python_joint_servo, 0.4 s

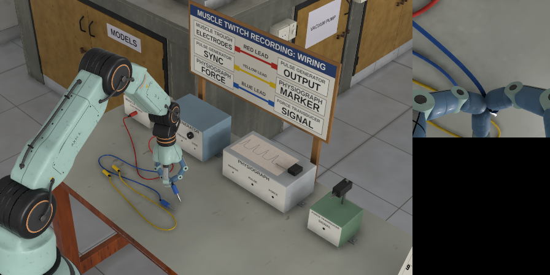R joints -12 45 92 -10 41 100, 508 92 55, -5 -10 -99, 17 -98 9, 2, tips 0 -3 133, 11 7 133, -9 5 132. Torso joints 289. Base. Camera -454 -1027 1308, 57 57 -59, 71 -71 1
arm.servo_j([-0.212, 0.779, 1.602, -0.172, 0.716, 1.748])
arm.gripper.move(0.002)
arm.move_thumb(0.000, -0.003, 0.133)
arm.move_index(0.011, 0.007, 0.133)
arm.move_middle(-0.009, 0.005, 0.132)
torso.move(0.289)
base.move(0.000, 0.000, 0.000)

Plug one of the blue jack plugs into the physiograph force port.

arm.servo_j([-0.211, 0.857, 1.594, -0.187, 0.647, 1.767])
arm.gripper.move(0.000)
arm.move_thumb(0.000, -0.001, 0.131)
arm.move_index(0.007, 0.004, 0.131)
arm.move_middle(-0.006, 0.004, 0.130)
